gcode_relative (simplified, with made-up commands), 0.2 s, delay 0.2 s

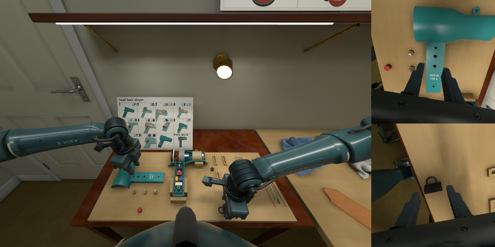R 280 -145 790, 0 0 -100, 100 -7 0, 48. L 404 213 833, 0 0 -100, 98 -19 0, 32. Base. Head 0 38. Camera 115 0 1289, 79 0 -61, 0 -100 0

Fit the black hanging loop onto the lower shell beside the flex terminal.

T2 G91 G1 X0.1 Y0.4 Z-8.8 A0.1 B0.2 C0.7 S31.8
